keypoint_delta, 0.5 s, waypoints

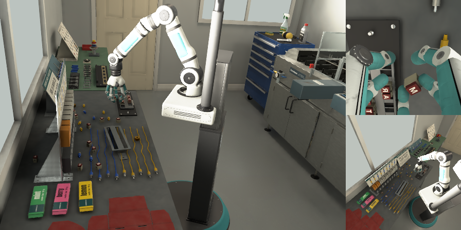R -279 796 1870, 5 100 -5, -75 7 66, 48, tips 0 -32 147, 30 -10 146, 19 26 147, -19 26 147, -30 -10 146. Base. Camera 883, 4 42 90, 100 -8 0

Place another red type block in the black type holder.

R526514591456501480528499514t500500500i500500500m498499499r502500499l500500500 B500499500
